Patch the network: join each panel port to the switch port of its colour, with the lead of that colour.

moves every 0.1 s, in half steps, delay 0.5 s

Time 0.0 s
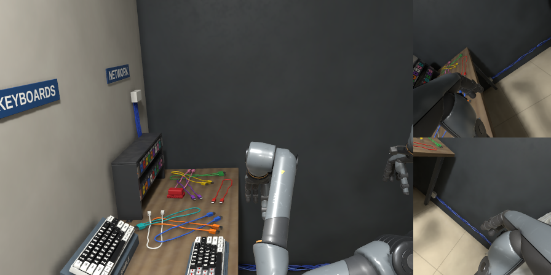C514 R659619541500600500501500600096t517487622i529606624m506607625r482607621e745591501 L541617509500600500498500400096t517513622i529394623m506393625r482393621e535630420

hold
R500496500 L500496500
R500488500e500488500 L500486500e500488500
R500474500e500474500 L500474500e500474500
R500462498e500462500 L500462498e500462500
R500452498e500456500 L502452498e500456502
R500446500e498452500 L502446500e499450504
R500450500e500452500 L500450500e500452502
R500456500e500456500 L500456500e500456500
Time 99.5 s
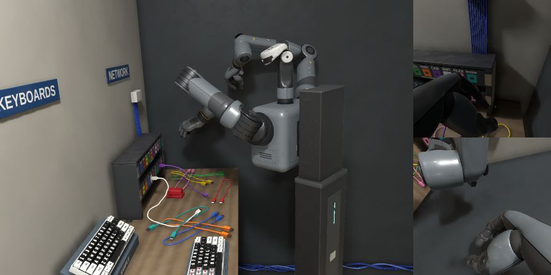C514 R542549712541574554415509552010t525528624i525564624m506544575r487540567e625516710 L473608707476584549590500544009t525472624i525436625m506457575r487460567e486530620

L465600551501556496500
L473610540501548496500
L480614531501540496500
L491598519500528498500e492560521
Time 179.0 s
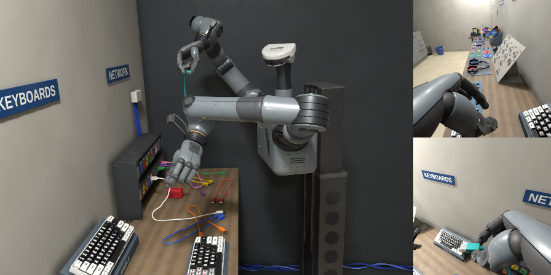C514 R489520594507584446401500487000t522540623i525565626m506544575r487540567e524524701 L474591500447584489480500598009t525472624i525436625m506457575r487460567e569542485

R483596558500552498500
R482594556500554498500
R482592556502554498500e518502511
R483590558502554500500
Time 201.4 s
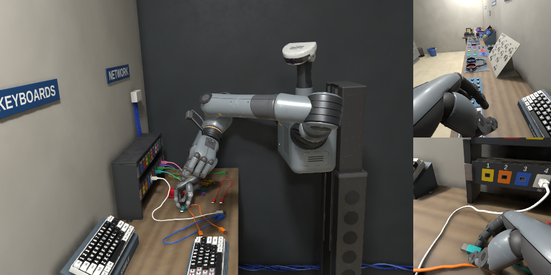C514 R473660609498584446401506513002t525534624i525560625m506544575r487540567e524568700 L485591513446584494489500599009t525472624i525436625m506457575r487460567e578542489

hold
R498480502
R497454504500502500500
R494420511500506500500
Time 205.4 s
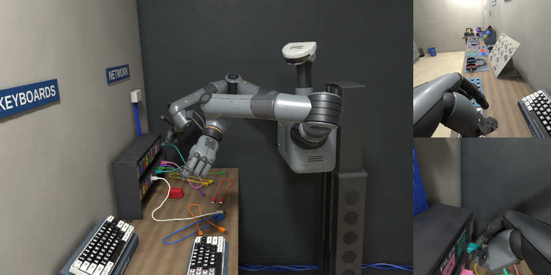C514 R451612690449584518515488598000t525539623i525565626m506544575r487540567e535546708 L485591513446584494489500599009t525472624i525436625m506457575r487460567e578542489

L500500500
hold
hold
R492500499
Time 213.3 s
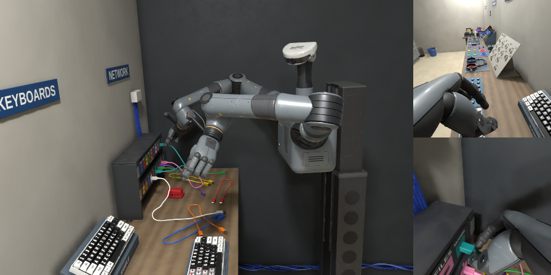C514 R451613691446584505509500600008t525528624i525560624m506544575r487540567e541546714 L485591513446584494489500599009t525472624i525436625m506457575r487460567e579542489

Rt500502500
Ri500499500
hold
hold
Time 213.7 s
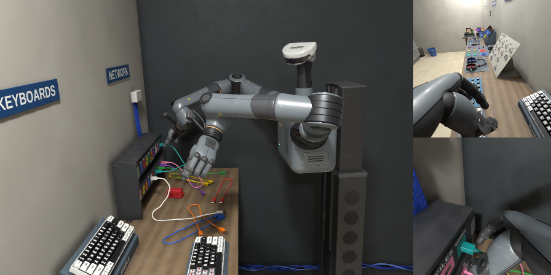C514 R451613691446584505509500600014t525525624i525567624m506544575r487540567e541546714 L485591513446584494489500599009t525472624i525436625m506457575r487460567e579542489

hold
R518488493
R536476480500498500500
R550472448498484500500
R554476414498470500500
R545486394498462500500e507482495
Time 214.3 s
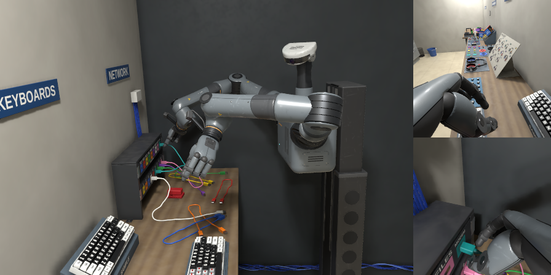C514 R451613691446584505509500600010t525528624i525564624m506544575r487540567e541546714 L485591513446584494489500599009t525472624i525436625m506457575r487460567e578542489

R532496388498460500500e493484484
R525506385498458500500e482490478
R521512384498458500500
R517516385498458500500
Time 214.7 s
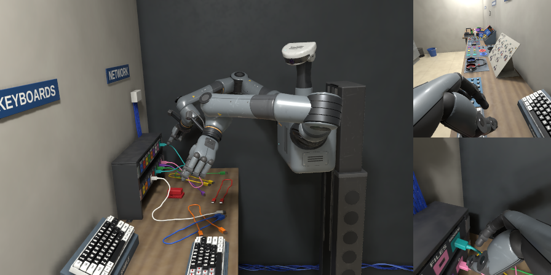C514 R458609686445584502504500600010t525528624i525564624m506544575r487540567e545544716 L485591513446584494489500599009t525472624i525436625m506457575r487460567e578542489

R515518385498460498500
R515520385498460498500
R513524382498458500500e460500452
R513526384498458500500
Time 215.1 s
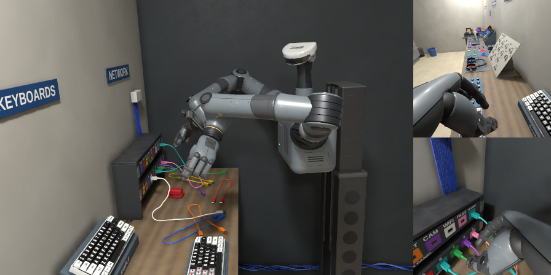C514 R466608662447584486475501597010t525528624i525564624m506544575r487540567e544541714 L485591513446584494489500599009t525472624i525436625m506457575r487460567e578542489

R512526386498460500500
R512530386498460500500
R510532386498460500500
R510534388498458500500
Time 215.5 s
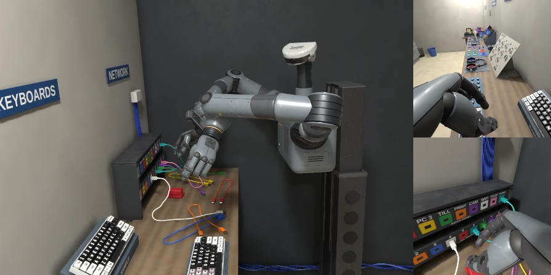C514 R470612637455584470447502585010t525528624i525564624m506544575r487540567e536541706 L485591513446584494489500599009t525472624i525436625m506457575r487460567e578542489

R512536388498458500500e469524437
R512540390498458500500e471528436
R512544390498458500500e473532436
R509548392498458500500
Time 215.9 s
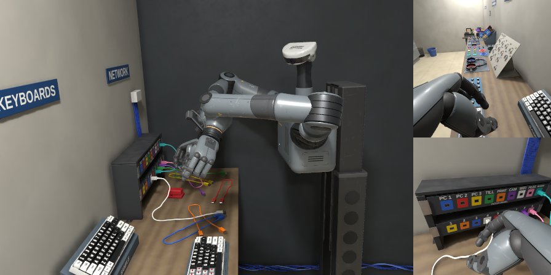C514 R473618611467584457424503565010t525528624i525564624m506544575r487540567e527543694 L485591513446584494489500599009t525472624i525436625m506457575r487460567e578542489

R511556396500456500500
R511564402500456500500
R510570412498458500500
R507566438498468500500
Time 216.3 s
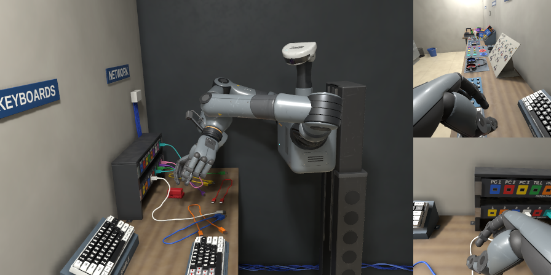C514 R477626586482584449408504539010t525528624i525564624m506544575r487540567e520549681 L485591513446584494489500599009t525472624i525436625m506457575r487460567e578542489

R502556468500480500500
R500532490500490500500
R498510500
hold
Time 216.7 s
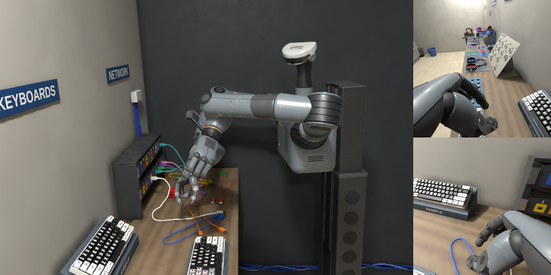C514 R480638563500584446400505508010t525528624i525564624m506544575r487540567e515558667 L485591513446584494489500599009t525472624i525436625m506457575r487460567e578542489

R498500502
hold
hold
R518506503500496500500
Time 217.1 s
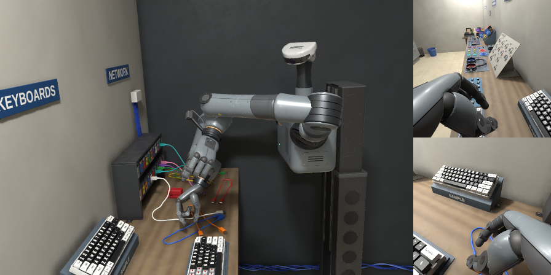C514 R482650554510584447401506490010t525528624i525564624m506544575r487540567e514566659 L485591513446584494489500599009t525472624i525436625m506457575r487460567e578542489

R533514506500490500500
R541524507500488500500
R537528507500488500500
R526534503
R512534502
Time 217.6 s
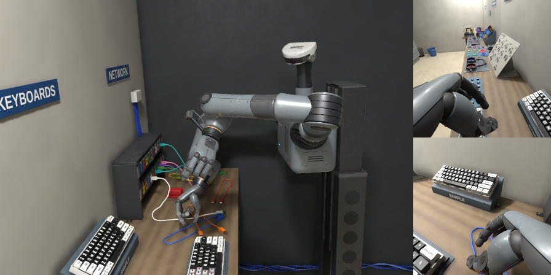C514 R482650554510584446401506490010t525528624i525564624m506544575r487540567e514566660 L485591513446584494489500599009t525472624i525436625m506457575r487460567e578542489

R504530501
R500522500
R500510500
hold
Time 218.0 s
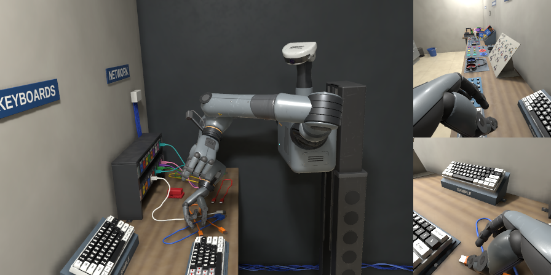C514 R490654555514584447402506482010t525528624i525564624m506544575r487540567e514568662 L485591513446584494489500599009t525472624i525436625m506457575r487460567e578542489

Ri500501501
hold
Rt500508500
Ri499487497
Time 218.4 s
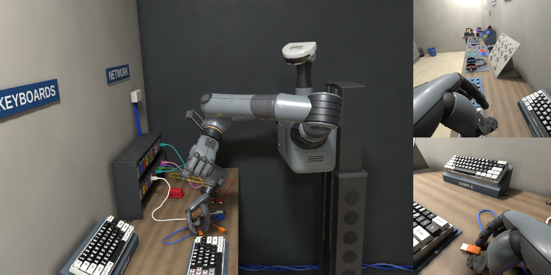C514 R491660555515584447402506481010t525528624i525564624m506544575r487540567e514573661 L485591513446584494489500599009t525472624i525436625m506457575r487460567e578542489

Ri499486496
Rt500504500
Rt499508499i499491497
Rt499512497
Rt498515496
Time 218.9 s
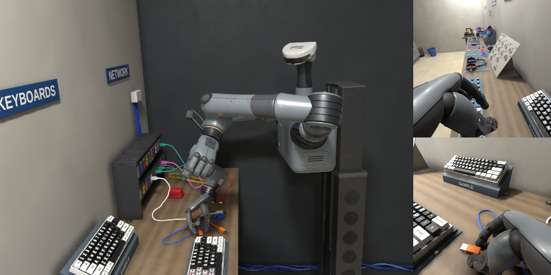C514 R491660555515584447402505481006t525532624i525564625m506544575r487540567e514573661 L485591513446584494489500599009t525472624i525436625m506457575r487460567e578542489

Rt498517494
Rt499519493
Rt499520493
hold
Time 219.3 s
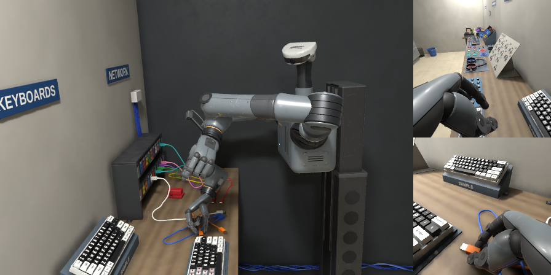C514 R491660555515584447402506481003t525532625i525559624m506544575r487540567e514573661 L485591513446584494489500599009t525472624i525436625m506457575r487460567e578542489

hold
R516494501
R539480499
R567456500500506500500e500478510
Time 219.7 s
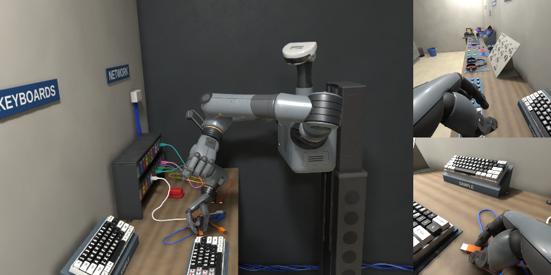C514 R491660555515584447402506481001t524535624i525561625m506544575r487540567e514573661 L485591513446584494489500599009t525472624i525436625m506457575r487460567e578542489

R586438505500514500500e501466506
R586430520500528500500
R569432533500542500500
R543440542502550502500
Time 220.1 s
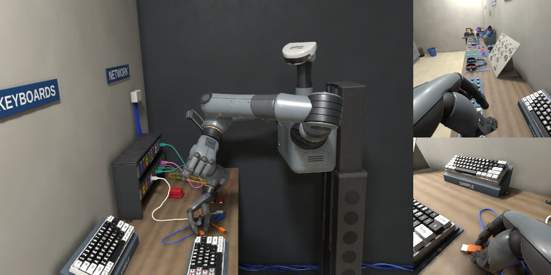C514 R493660555515584447402506481000t522537624i525563625m506544575r487540567e514573661 L485591513446584494489500599009t525472624i525436625m506457575r487460567e578542489

R520454546502552502500
R503464549502552500500
R490468553502554500500
R480474557502554500500
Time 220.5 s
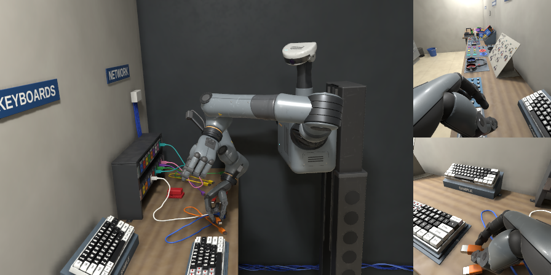C514 R510646559507584445400506497000t521538624i525563625m506544575r487540567e514567663 L485591513446584494489500599009t525472624i525436625m506457575r487460567e578542489

R471478558502554502500
R463484558502554502500
R459488560502554500500
R453490561502554500500e502484502
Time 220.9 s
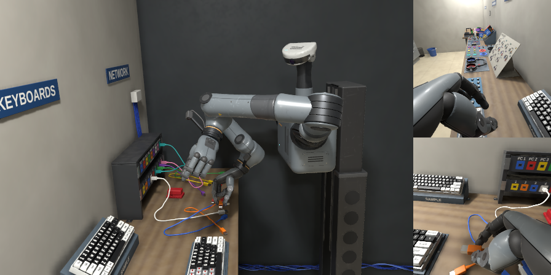C514 R513637569485584448406504534000t521538624i525563625m506544575r487540567e514564662 L485591513446584494489500599009t525472624i525436625m506457575r487460567e578542489

R445492559502552500500e505464495
R436494560502552500500e505466495
R431498559502552500500e505470495
R420502559502554500500e503484494
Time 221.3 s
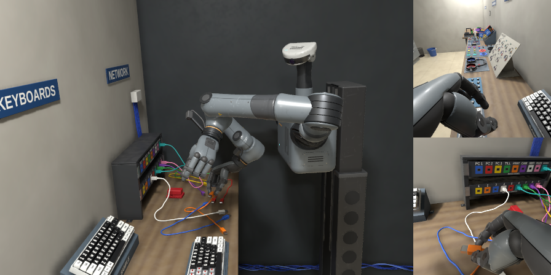C514 R505632582465584458426503568000t521538624i525563625m506544575r487540567e514564662 L485591513446584494489500599009t525472624i525436625m506457575r487460567e578542489

R410506557502552500500e501494492
R403508554502548500500e501500486
R396510548502546500500
R391514539502540500500
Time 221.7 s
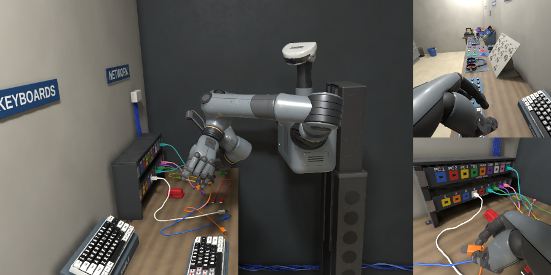C514 R494631593453584473453502588000t521538624i525563625m506544575r487540567e515559662 L485591513446584494489500599009t525472624i525436625m506457575r487460567e578542489

R393518532502532500500
R411516523502518500500
R437512513500506502500
R469504505500500502500
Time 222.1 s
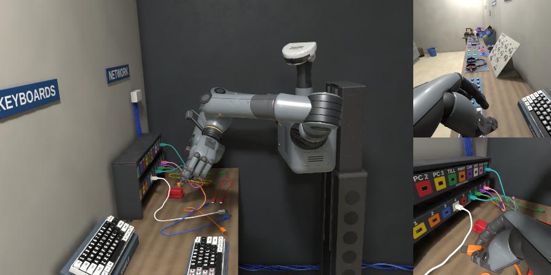C514 R472632607446584496494501600000t521538624i525563625m506544575r487540567e515556661 L485591513446584494489500599009t525472624i525436625m506457575r487460567e578542489

R492502501
hold
hold
hold
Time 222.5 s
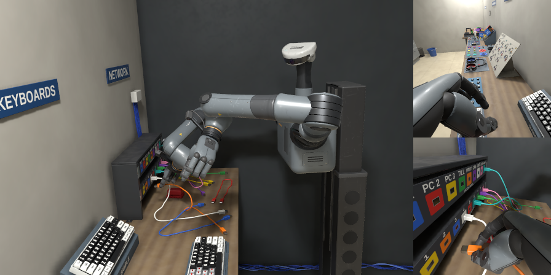C514 R452636614447584508515500599000t522538624i525563625m506544575r487540567e515564654 L485591513446584494489500599009t525472624i525436625m506457575r487460567e579542489

hold
R500498500
hold
hold
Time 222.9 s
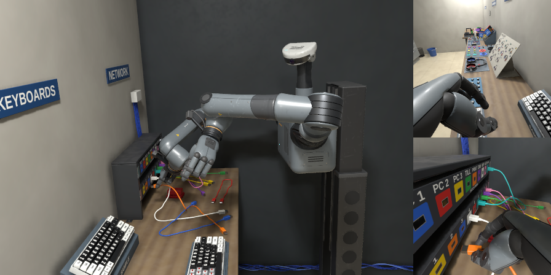C514 R449636614447584508515500599000t522538624i525563625m506544575r487540567e515566652 L485591513446584494489500599009t525472624i525436625m506457575r487460567e578542489

hold
R494500499500506500500
R490500498500514500500
R491500496502516500500
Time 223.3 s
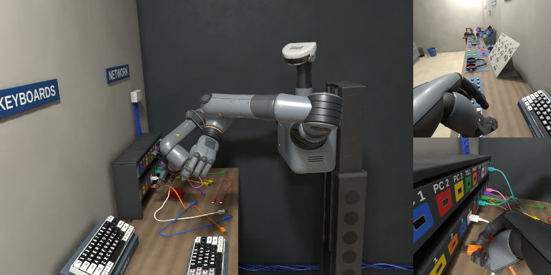C514 R449636614446584508514500599000t522538624i525563625m506544575r487540567e515566652 L485591513446584494489500599009t525472624i525436625m506457575r487460567e578542489

R491498496502516500500
R489498496500516500500
R490498498500516498500
R492500501500510500500
